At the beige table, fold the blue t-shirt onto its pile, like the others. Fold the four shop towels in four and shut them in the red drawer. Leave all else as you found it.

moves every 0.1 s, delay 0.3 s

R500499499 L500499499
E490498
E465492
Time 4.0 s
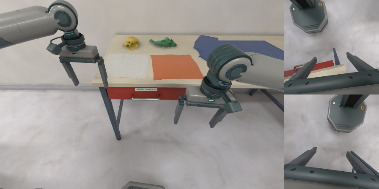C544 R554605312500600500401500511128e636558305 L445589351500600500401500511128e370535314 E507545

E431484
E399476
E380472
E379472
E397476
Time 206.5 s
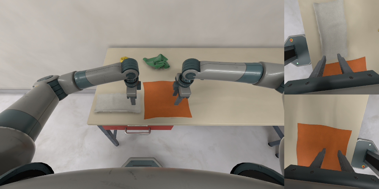C555 R556655347500600507502507400051e633573313 L492655346499600506498494600049e408599323 E500555

R539518530 L541519527497499500500
R531526525498499500500e498506500 L531526522498499500500
R520531516 L520531514
R509530508 L509530507
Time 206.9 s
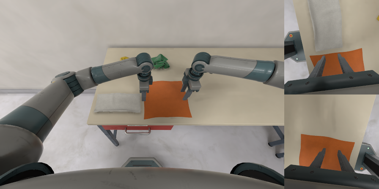C555 R570656356500600502503502400051e639571308 L507656354500600501497499600052e424599328 E500555

R502526502500500499500 L502527502
R500518500 L499519500
L499511499
R499505499 L499505499
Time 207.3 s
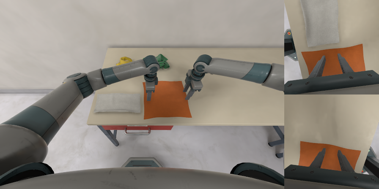C555 R576666361499600500504500400051e638573307 L513666358499600499496501600052e434601328 E500555

hold
hold
hold
hold
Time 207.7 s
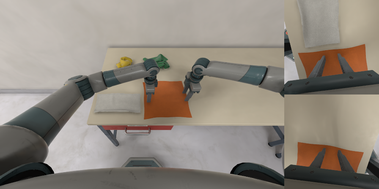C555 R576670361500600500504500400051e637576308 L513670359500600500496500600052e434603327 E500555

hold
L499499499
R498498499 L498499499
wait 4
R501504502 L499504502
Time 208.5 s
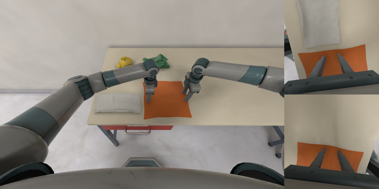C555 R576670361500600500504500400051e637576308 L513670359500600500496500600052e434603327 E500555

R502509504 L498508504500500499500
R502509504 L498509504
hold
R500502500500500500500
R500500499
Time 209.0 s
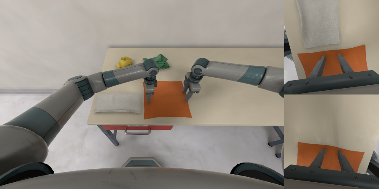C555 R576671362500600500504500400051e637576308 L513671359500600500496500600052e434604327 E500555

hold
hold
hold
R499500499 L499500499
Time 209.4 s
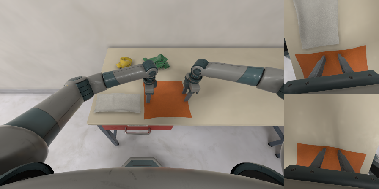C555 R577672363500600500504500400051e636577308 L513672360500600500496500600052e434604326 E500555

R499501499 L499501499
R499502499 L499503499
R499503499500500500494 L499503499500500500493
hold
R499502499 L500502499
hold
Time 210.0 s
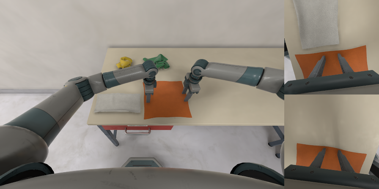C555 R577673363500600500504500400051e636577308 L512673360500600500496500600052e434604326 E500555

hold
L499503499
hold
L499502499
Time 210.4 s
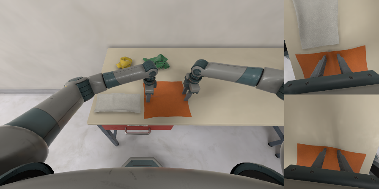C554 R577673363500600500504500400046e636578309 L513673361500600500496500600045e435605327 E500555

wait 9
L499503499
hold
L499502499
hold
hold
hold
L499503499
hold
L499502499
hold
R499503499
hold
R499502499 L499503499
hold
hold
L499502499
hold
hold
hold
L499503499
hold
L499502499
hold
hold
L499503499
hold
hold
L499502499
hold
hold
hold
L499503499
hold
R499502499500500500490 L499502499500500500490
R499502499500500500490 L499502499500500500490
L499503499
R499502499500500500503 L499503499500500500504
R499502499500500500495 L499502499500500500496
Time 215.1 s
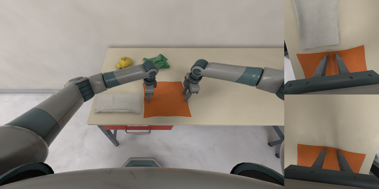C554 R577673363500600500504500400036e636578309 L513673361500600500496500600035e435605327 E500555

R499502498500500500490
R499502498500500500490
R499502498500500500503 L499503499
hold
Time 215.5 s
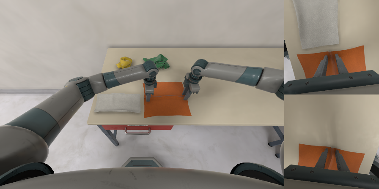C554 R577673363500600500504500400029e636578309 L513673361500600500496500600032e435605327 E500555

L499502499
R500502498500500500490 L499502499500500499490
R500502499500500500490 L499502499500500499490
R500502498500500500490 L499503499500500500504
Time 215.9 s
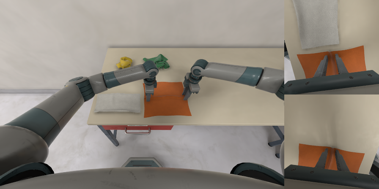C554 R577673363500600500504500400032e636578309 L513673361500600500496500600032e435605327 E500555

R499502499500500500504
R499502499500500500496 L499502499500499500490
L499502499500499500490
hold
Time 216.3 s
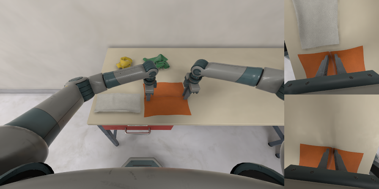C554 R577673363500600500504500400022e636578309 L513673361500600500496500600026e435605327 E500555

L498503499500500500503
R499502498500500500492 L498503499500500499495
hold
hold
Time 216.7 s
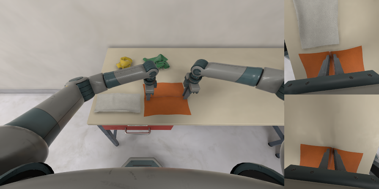C554 R577673363500600500504500400018e636578309 L513673361500600500496500600016e435605327 E500555

L499502499
R499503499500500500496 L499503499499500500494
L499503499499500500494
R500502499
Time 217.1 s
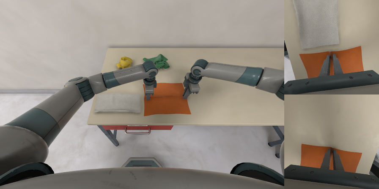C554 R577673363500600500504500400011e636578309 L513673361501600500496500600012e434605327 E500555

L499502499500500500500
hold
hold
L499503499
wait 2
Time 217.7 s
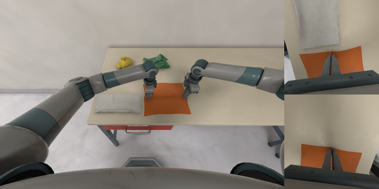C554 R577673363500600500504500400006e636578309 L513673361500600500496500600004e435605327 E500555

hold
L498502499
hold
hold
L499503499
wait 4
L499502499
R499503499
hold
R499502499 L499503499
hold
hold
hold
L499502499
hold
hold
L499503499
hold
hold
L499502499
hold
hold
L499503499
hold
hold
hold
L499502499
hold
hold
L499503499
hold
hold
hold
L499502499
hold
hold
L499503499
hold
hold
L499502499
hold
hold
L499503499
hold
hold
hold
R499497499 L498498499
R499492499 L498492499
R500482499500500500495 L498482499
R500471499 L498471500500500500495
R500461499 L499461500
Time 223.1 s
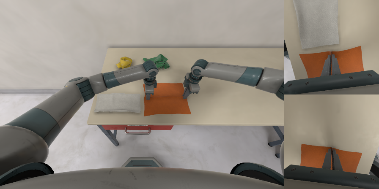C554 R577673363500600500504500400006e636578309 L513673361500600500496500600004e435605327 E500555

R499455500 L499456500
R500453502 L499453502
R500451504 L499452505
R501450509501500500500 L500451510501501500500
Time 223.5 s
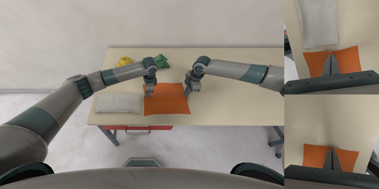C555 R577666363500600500503500400002e638575308 L512666360500600500496500600002e434602327 E500555

R502449514503501500500e501477504 L501450517503502500500
R503453521505501500500e500477505 L502454524505502500500
R503460526506502500500 L502460529506502501500
R503471531507502500500 L502471535507502501500
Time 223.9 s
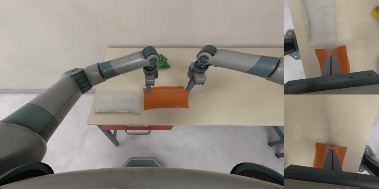C555 R577652364500600501504501400002e639568308 L513652362500600500496500600002e434595331 E500555

R503481534508502500500 L502481538508502501500
R503489535508502500500 L502489539509502500500
R503493533509502500500 L503493538509501500500
R503495528508501499500 L502496531508501500500
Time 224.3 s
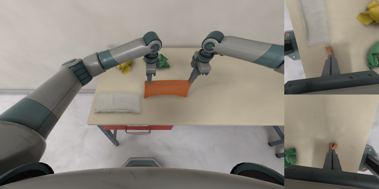C555 R578639372499600506502506400002e639562309 L513639370500600505498495600002e436586335 E500555

R502497521506501499500 L501497524506501500500
R501498513 L500498515
hold
hold
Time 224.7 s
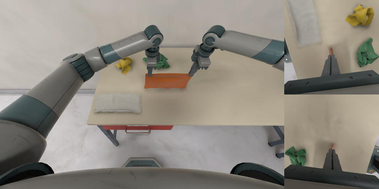C555 R579636382499599514500514401002e638561310 L515637382500599513500487599002e439582336 E500555

R500499500501500500500 L499499500501500500500
hold
hold
hold
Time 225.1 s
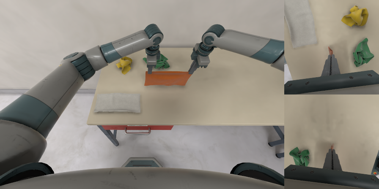C555 R580636385500599517500517401002e637561311 L515636386500599516501484599002e439582336 E500555

hold
hold
R499498499
hold
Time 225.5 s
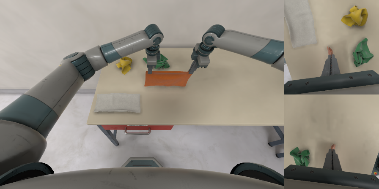C555 R580636385500599517500517401002e637561311 L515636386500599517501483599002e439582336 E500555

hold
hold
hold
R499499499
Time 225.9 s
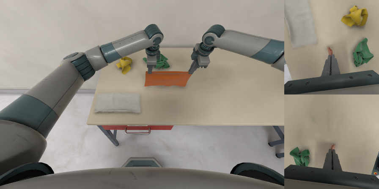C555 R580636385500599517500517401002e637561311 L515636386500599517501483599002e439582336 E500555

R500501496501500500500 L499501496501500500500
R500504492502500500500 L500504492502500500500
R501508486503500500500 L502508485503500499500
R501512480505500500500 L502512479505500499500
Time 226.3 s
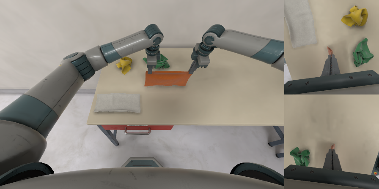C555 R580636385500599517500517401002e637561311 L515636386500599517501483599002e439582336 E500555

R501515473507500500500 L502515472507500500500e489515494
R501518468509500500500 L501518467509500500500
R500519464511500499500 L501519464512500500500
R499520461513500500500 L500520461513500500500
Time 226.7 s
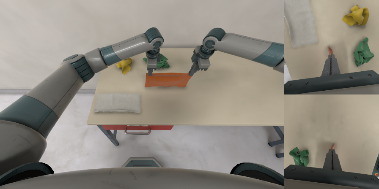C555 R580638383500598520500520402002e639562308 L515638383500598520500480598002e438584335 E500555

R499520461515500500500 L499521461515500500500
R499520460516500500500 L499520461515500500500
R498521461517500500500e518516468 L499521461516500500500
R498521461517500500500e515518469 L499521461516500500500
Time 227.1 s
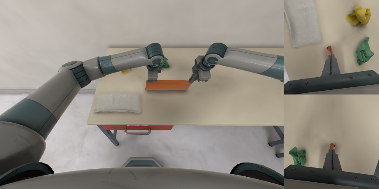C555 R581644373500595530500530405002e646566300 L516645373500595531500469595002e433590333 E500555

R498522462517500500500 L499522461516500500500
R498522462516500500500 L499523462516500499500
R498522462515500500500 L499523462515500499500
R498522463514500500500 L499523463514500500500
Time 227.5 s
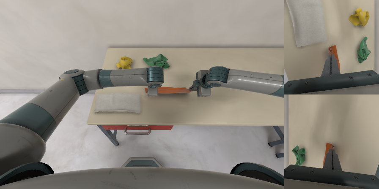C554 R581651362501589546500546411002e652572290 L516651362500589546500454589002e431598330 E500555

R498523463513500500500 L499524463513500500500
R498523464512500500500 L499524464512500500500
R498521466510500500500 L499523466510500500500
R498519470508499500500 L499520470508500500500
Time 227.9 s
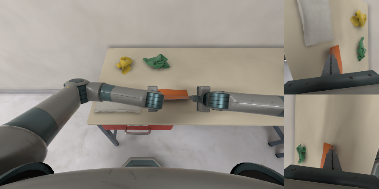C554 R581659350501580560500560420002e655579281 L516659351500580560500440580002e432607325 E500555

R498515477506500500500 L499515477
R499511483504500500500 L499511483504499500500
L499507490
R499503494
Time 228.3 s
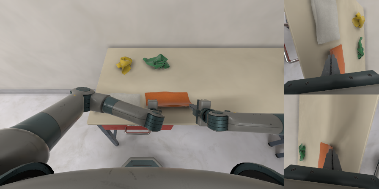C554 R580666340501573568500568427002e656586274 L516666341500573569501431573002e435615320 E500555

hold
hold
hold
hold
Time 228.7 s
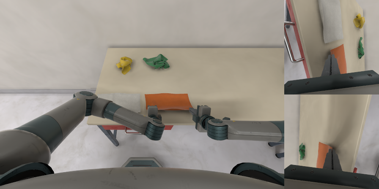C554 R580669336501571571499571429002e656589272 L516669337500570571500429570002e436619317 E500555

R499499499501500500517 L499499499500501499518
hold
L499499499
L499499499500500500500
L499499498
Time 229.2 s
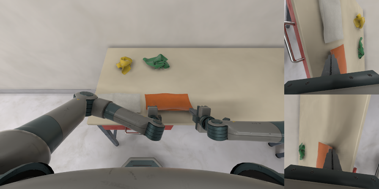C554 R580669336500571571499571429002e656589271 L516669336500570571500429570010e436619317 E500555

R499498494 L499498493e504499501
R499497487 L499497486
R499496478 L499495478
R500495473499499500500 L499494473499501500500
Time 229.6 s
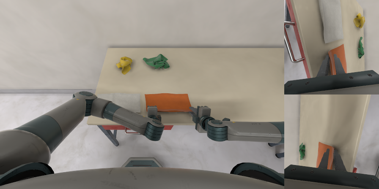C554 R580669336500570571499571430019e656589271 L516669336501570571500429570020e436619317 E500555

R500495476496499500500 L499494476496501500500
R500495484492500500503 L499495485491500500500
R500496493486500500500e502483511 L498495493485500500500
R500495498480500500500 L498496498480500500503
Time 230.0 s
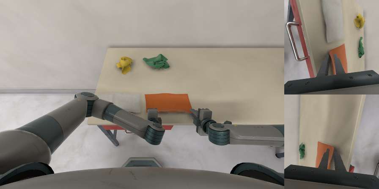C554 R580668331500570571500571430019e657589269 L516668331501570571500429570020e437620316 E500555

R501494499477500500500 L497494499477500500500
R501490500475501500506 L496492500476499500506e488487510
R503483502476502500500 L491484503476498500500e485474518
R505475507476504501505 L486476507477497499505e482459527
